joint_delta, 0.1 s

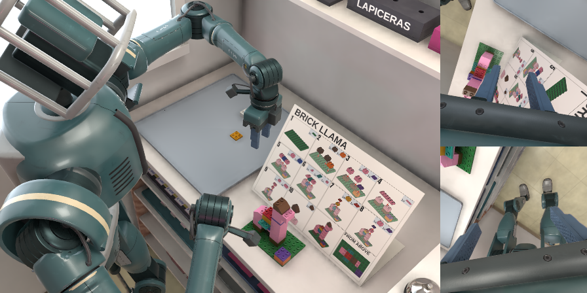R joints 50 38 -59 132 -106 98 -95, 298 -77 215, -7 26 -96, -5 -96 -26, 110. L joints 88 55 -88 113 -90 91 -156, 417 230 256, -1 0 -100, 55 83 0, 42. Torso joints 490. Base. Camera 347 -661 1120, -3 70 -71, 100 3 -1

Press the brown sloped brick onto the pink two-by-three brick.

done
